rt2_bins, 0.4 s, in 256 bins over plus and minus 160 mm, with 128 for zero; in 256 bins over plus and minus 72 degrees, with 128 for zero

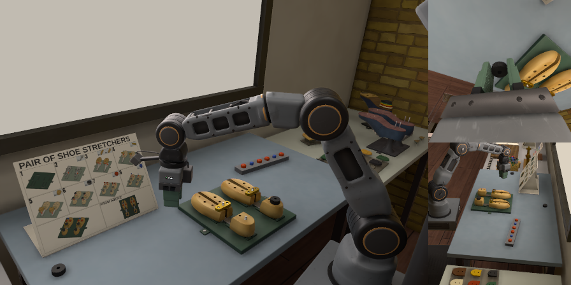R 493 247 113, 0 0 -100, 57 -82 0, 28. Base. Camera -50 773 600, 57 -72 -40, -77 -64 5

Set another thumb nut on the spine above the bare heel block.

0 100 105 128 128 128 190 206 128 128 128
